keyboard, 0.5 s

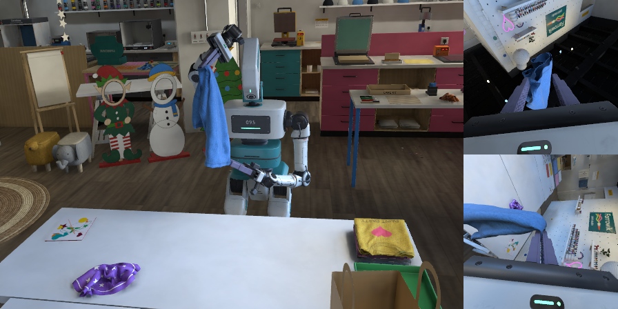R -136 294 1816, -52 47 -71, -43 -87 -25, 4. L -41 718 1802, -73 -56 -40, 48 0 -88, 58. Base. Camera 1725, -1 35 94, 100 4 0

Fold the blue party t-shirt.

R> x3 L> x20
